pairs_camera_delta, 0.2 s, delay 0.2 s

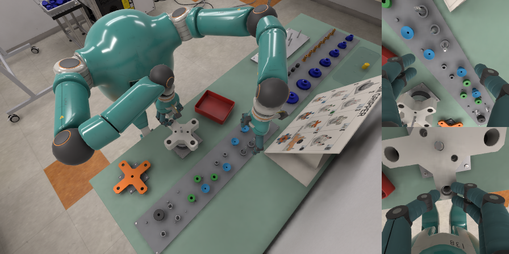R -78 -33 775, 3 49 87, -81 53 -27, 16, tips 0 -17 145, 12 16 146, -12 17 147. L 205 35 662, 5 49 87, 12 86 -50, 89, tips 0 54 145, 12 -52 147, -12 -53 146. Base. Camera 756, -5 -50 -87

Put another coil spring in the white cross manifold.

R: position x=-1 y=-7 z=-19 rotation rx=+0.1 ry=+1.5 rz=+2.5 grip=+26 thumb thumb_x=+0 thumb_y=-13 thumb_z=+0 index index_x=+0 index_y=+13 index_z=+0 middle middle_x=+0 middle_y=+12 middle_z=+0 | L: position x=+0 y=+0 z=+0 thumb thumb_x=+0 thumb_y=+0 thumb_z=+0 index index_x=+0 index_y=+0 index_z=+0 middle middle_x=+0 middle_y=-1 middle_z=+0 | base forward=+0 left=+0 turn_left=+0.0
